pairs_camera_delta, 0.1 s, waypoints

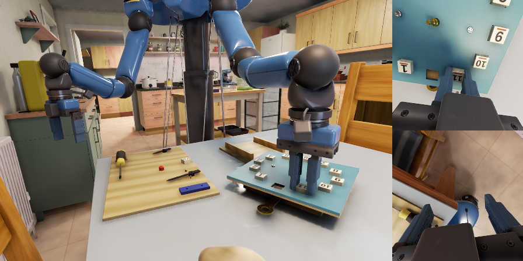R -412 23 676, 4 97 24, -91 -6 42, 94. L 212 107 414, 5 97 25, 72 14 -68, 20. Base. Camera 267, -5 -97 -24

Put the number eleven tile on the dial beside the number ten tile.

R: position x=+0 y=+0 z=+0 rotation rx=-0.4 ry=+0.0 rz=+0.0 | L: position x=+0 y=+8 z=+2 rotation rx=+0.2 ry=+0.1 rz=+0.3 grip=-20 | base forward=+0 left=+0 turn_left=+0.0
